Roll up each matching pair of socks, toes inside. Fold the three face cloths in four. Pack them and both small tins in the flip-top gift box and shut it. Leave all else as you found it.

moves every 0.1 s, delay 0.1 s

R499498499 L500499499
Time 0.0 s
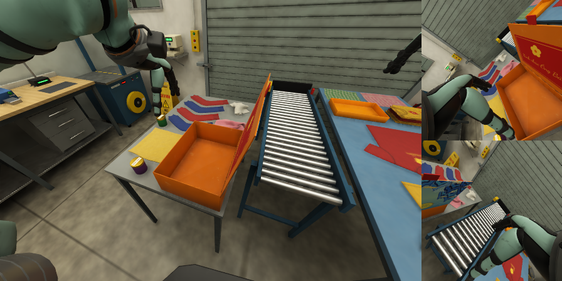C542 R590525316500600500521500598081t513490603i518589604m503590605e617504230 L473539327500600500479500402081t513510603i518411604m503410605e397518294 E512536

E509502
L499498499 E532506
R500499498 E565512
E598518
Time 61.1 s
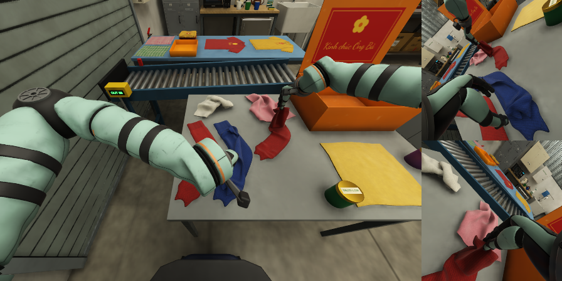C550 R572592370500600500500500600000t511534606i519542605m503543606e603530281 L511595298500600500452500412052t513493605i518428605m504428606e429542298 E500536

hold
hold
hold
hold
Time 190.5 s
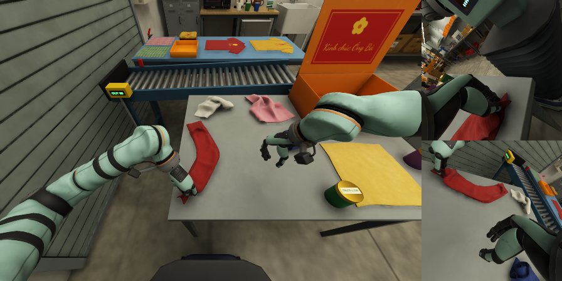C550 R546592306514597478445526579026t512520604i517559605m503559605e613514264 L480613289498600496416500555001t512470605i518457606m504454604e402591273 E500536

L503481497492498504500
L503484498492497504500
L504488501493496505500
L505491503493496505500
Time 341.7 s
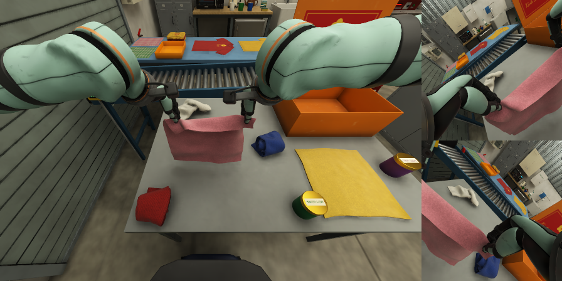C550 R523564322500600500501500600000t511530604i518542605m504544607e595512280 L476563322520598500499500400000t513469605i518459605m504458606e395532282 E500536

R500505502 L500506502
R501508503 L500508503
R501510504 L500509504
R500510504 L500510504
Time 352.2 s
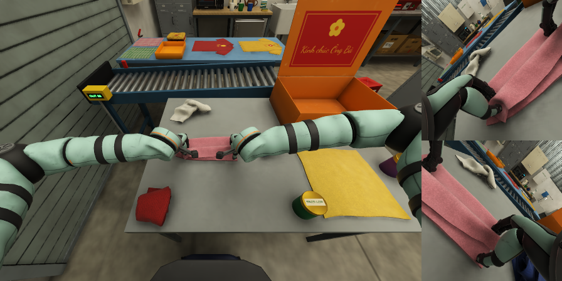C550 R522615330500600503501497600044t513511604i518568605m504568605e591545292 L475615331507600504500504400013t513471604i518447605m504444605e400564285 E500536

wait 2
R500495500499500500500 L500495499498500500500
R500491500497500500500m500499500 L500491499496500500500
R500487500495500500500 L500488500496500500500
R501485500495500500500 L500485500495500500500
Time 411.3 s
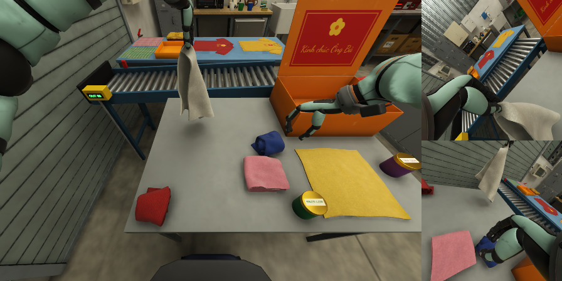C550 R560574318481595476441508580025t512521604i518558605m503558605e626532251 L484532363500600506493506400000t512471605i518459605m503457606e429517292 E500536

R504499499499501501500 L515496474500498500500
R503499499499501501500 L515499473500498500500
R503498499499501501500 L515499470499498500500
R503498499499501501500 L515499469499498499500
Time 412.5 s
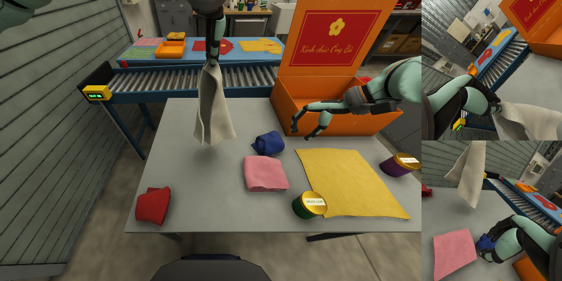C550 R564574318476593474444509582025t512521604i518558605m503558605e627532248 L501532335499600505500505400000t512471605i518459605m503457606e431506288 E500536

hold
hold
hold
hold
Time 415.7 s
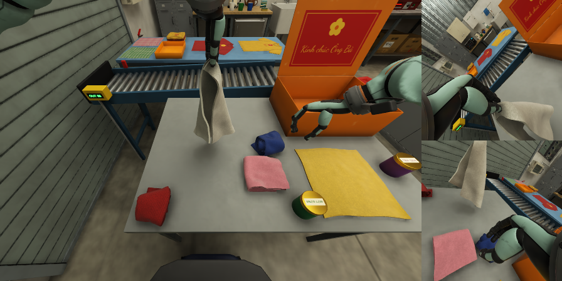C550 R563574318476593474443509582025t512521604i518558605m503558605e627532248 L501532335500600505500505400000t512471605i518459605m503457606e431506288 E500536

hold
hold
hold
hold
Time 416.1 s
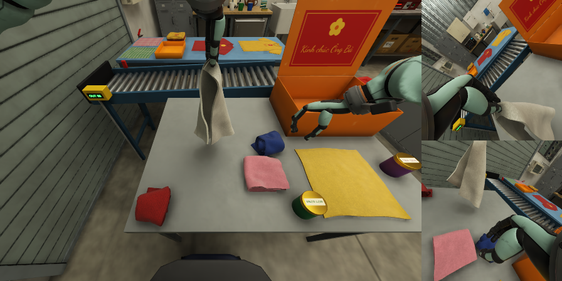C550 R563574318476593474443509582025t512521604i518558605m503558605e627532248 L501532335500600505500505400000t512471605i518459605m503457606e431506288 E500536

hold
hold
hold
hold
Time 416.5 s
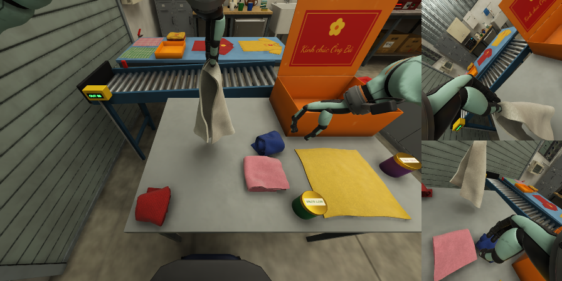C550 R563574318476593474443509582025t512521604i518558605m503558605e627532248 L501532335500600505500505400000t512471605i518459605m503457606e431506288 E500536

hold
hold
hold
hold
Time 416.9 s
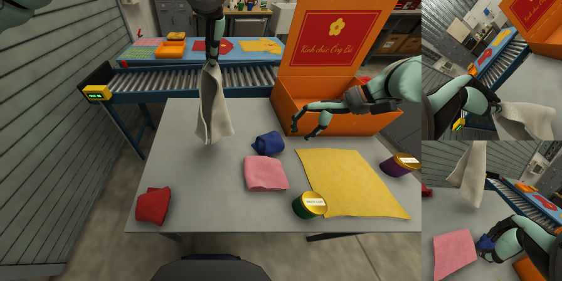C550 R563574318476593474443509582025t512521604i518558605m503558605e627532248 L501532335500600505500505400000t512471605i518459605m503457606e431506288 E500536

hold
hold
hold
hold
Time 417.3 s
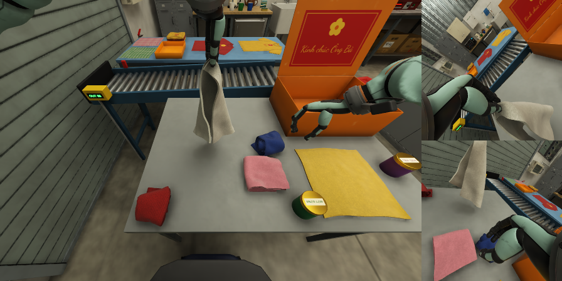C550 R563574318476593474443509582025t512521604i518558605m503558605e627532248 L501532335500600505500505400000t512471605i518459605m503457606e431506288 E500536

hold
hold
hold
hold
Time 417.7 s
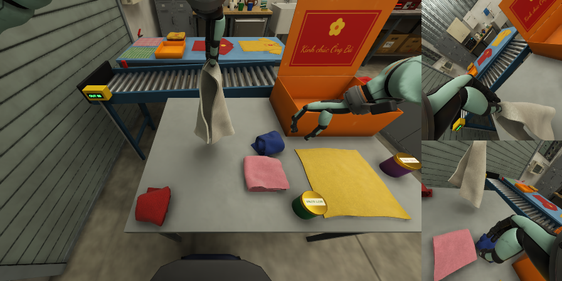C550 R563574318476593474443509582025t512521604i518558605m503558605e627532248 L501532335500600505500505400000t512471605i518459605m503457606e431506288 E500536

hold
hold
hold
hold
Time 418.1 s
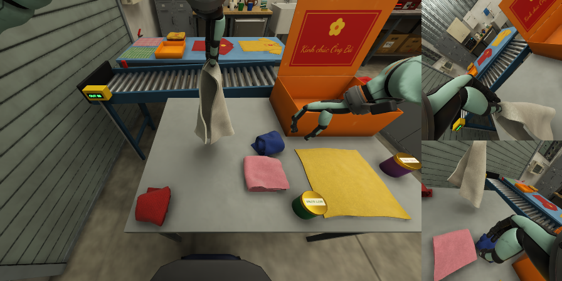C550 R563574318476593474443509582025t512521604i518558605m503558605e627532248 L501532335500600505500505400000t512471605i518459605m503457606e431506288 E500536

hold
hold
hold
hold
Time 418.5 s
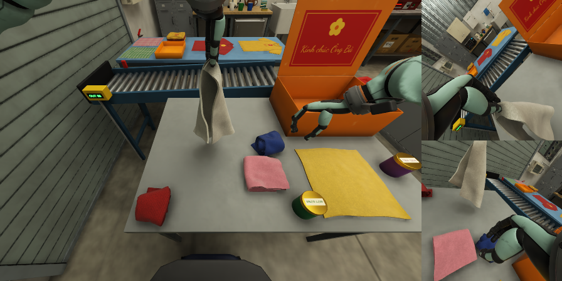C550 R563574318476593474443509582025t512521604i518558605m503558605e627532248 L501532335500600505500505400000t512471605i518459605m503457606e431506288 E500536

hold
hold
hold
hold
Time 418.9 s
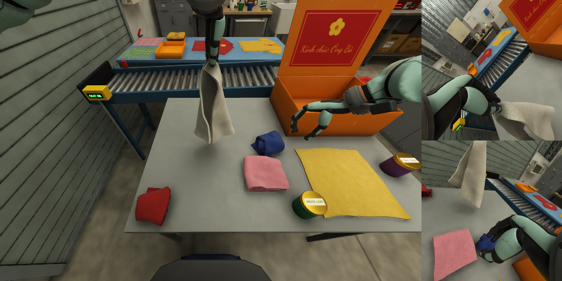C550 R563574318476593474443509582025t512521604i518558605m503558605e627532248 L501532335500600505500505400000t512471605i518459605m503457606e431506288 E500536

hold
hold
hold
hold
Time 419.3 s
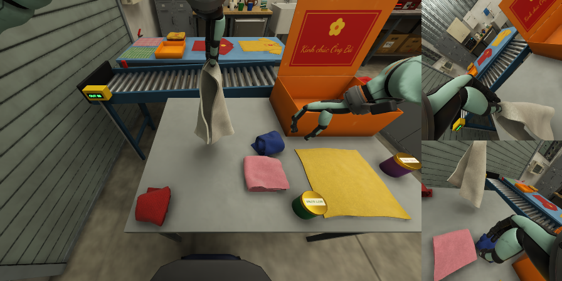C550 R563574318476593474443509582025t512521604i518558605m503558605e627532248 L501532335500600505500505400000t512471605i518459605m503457606e431506288 E500536

hold
hold
hold
hold
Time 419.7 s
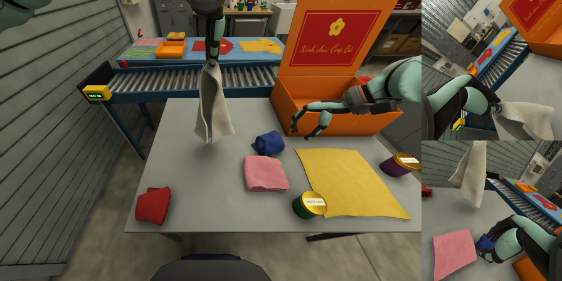C550 R563574318476593474443509582025t512521604i518558605m503558605e627532248 L501532335500600505500505400000t512471605i518459605m503457606e431506288 E500536

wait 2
R499498499501499500500t500499500i500501500m500501500 L499498499
R497498499502498499500t500495500i500505500m500505500 L499497500
R494498499503498498500 L499497500
R492497499504498497500t500497500 L500497500500499500500
R492497498505497497500 L500497501
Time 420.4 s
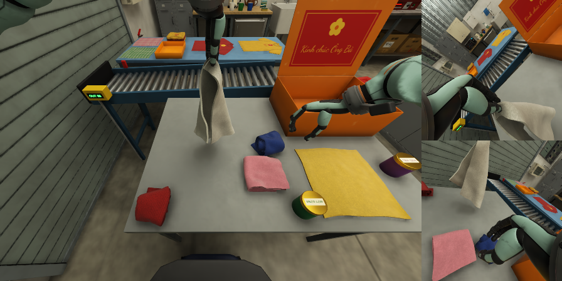C550 R562574318478594476442507581032t512517605i518562605m503561605e627532249 L501532335499600505500505400000t512471605i518459605m503457606e431506288 E500536

R492497498505496497500 L500496501
R491497499506496496500 L500496501500499499500
R490497499506496496500 L500496502
R490497499506496496500 L500496502501499500500
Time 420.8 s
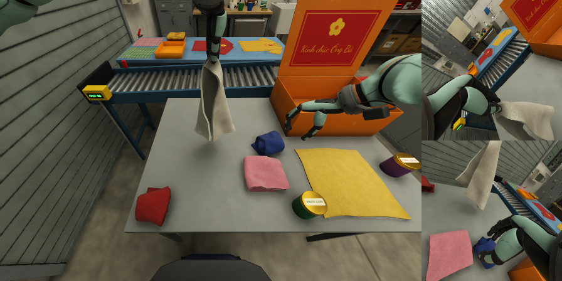C550 R559574318484597482438504578034t512516604i518563605m503563605e627532250 L501531337500600505501505400000t512471605i518459605m503457606e432506288 E500536

R489497499507495496500 L501496502501499500500
R489497499508495496500 L500496502500499500500
R489497498508495496500 L500496502500499500500
R488497498508495495500 L500496502500499500500
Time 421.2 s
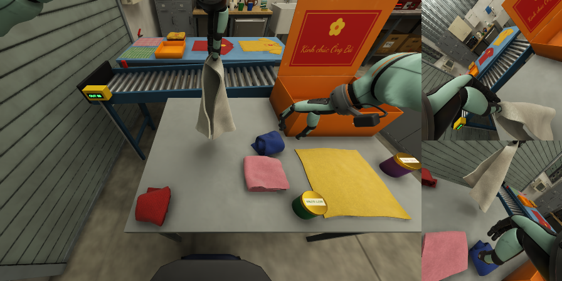C550 R556573318490599490433501574034t512516604i518563605m503563605e626532252 L502530338500600505502505400000t512471605i518459605m503457606e434506288 E500536

R488497499508494494500 L500496502500499500500
R488497499509494494500 L501496502501499500500
R487497498509494495500 L501495503501498500500
R487497498509494495500 L501495503
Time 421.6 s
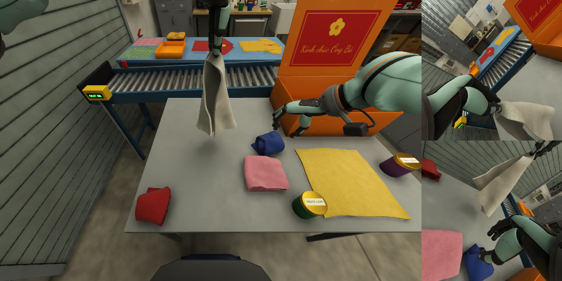C550 R551573318499600502427498568034t512516604i518563605m503563605e625533255 L503529339499600505504505400000t512471605i518459605m503457606e436505288 E500536

R487497499510493494500 L501495503500499500500
R487497499510493494500 L500496503500499500500
R487497498510493494500e495500511 L500496503
R486497498510493494500e494500510 L501495503501499499500
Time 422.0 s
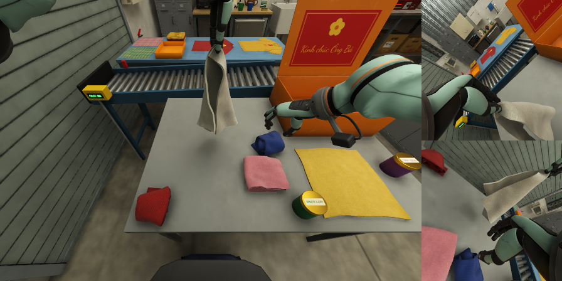C550 R546572319507598519420494559034t512516604i518563605m503563605e623533258 L504527342499600505506505400000t511471605i518459605m503457606e438505288 E500536

R486497498510493494500 L501495502501498499500
R487498498510493494500 L501496502500498500500i496527483
R487498499510493494500 L501495503
R487498499511493493500 L501495504500499500500
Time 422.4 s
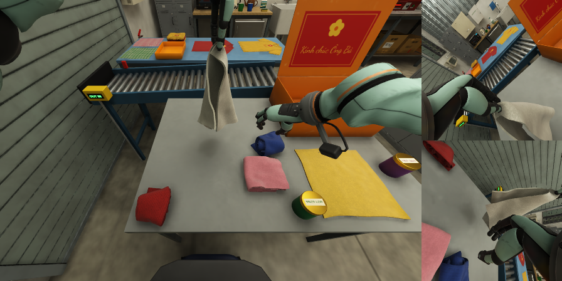C550 R540572319513593534413494549034t512516604i518563605m503563605e621534262 L505526344499600505509505400000t511471605i518459605m503457606e441505288 E500536

R486497498511493493500 L500495503501499500500
R487497498510493494500 L500495503501499500500
R487498498510493494500 L500495503500498500500
R487498499510493494500 L501496503
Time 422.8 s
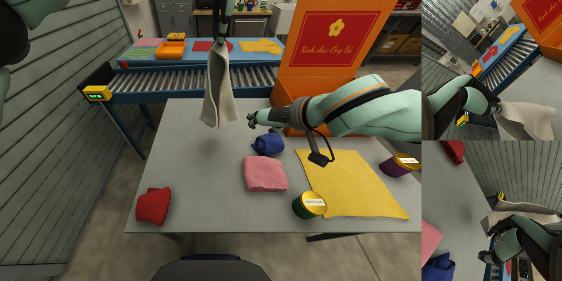C550 R535571320517585550408496539034t512516604i518563605m503563605e619535267 L505525346499600505510505401000t511471605i518459605m503457606e444505288 E500536

R487498499509494494500 L501496502501499500500
R488498498509494494500 L500495502501499500500
R488498498509494495500 L500495503
R489498499509494495500 L501496502500499500500
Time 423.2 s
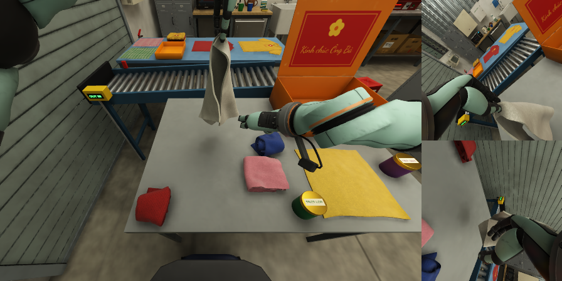C550 R530571320519575564404500529034t512516604i518563605m503563605e615537271 L506524348499600505512505401000t511471605i518459605m503457606e447505287 E500536

R489499499509494495500 L501496502500498500500
R489498499508494495500 L500496502
R489498498507495495500 L500496502
R490498498508495495500 L500496502501499499500
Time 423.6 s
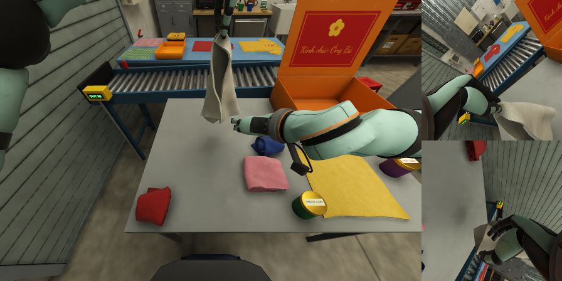C550 R526570320518565573402503522034t512516604i518563605m503563605e612540275 L507523349499600505514505401000t511471605i518459605m503457606e450505287 E500536

R490498499507495496500 L500496501
R491498499506496496500 L500496501500499500500
R491498499506496496500 L500496501
R492498499506496497500 L500497501500499500500
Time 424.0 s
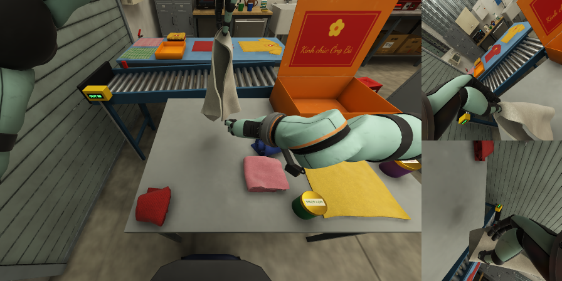C550 R522570321517555582401509514034t512516604i518563605m503563605e610541278 L508521351499600505515505401000t511471605i518459605m503457606e452505287 E500536

R492499499505496497500 L500497501
R493499499505497497500 L500497501
R494498499504497497500 L500497501501499500500
R494498499503497498500 L499497500
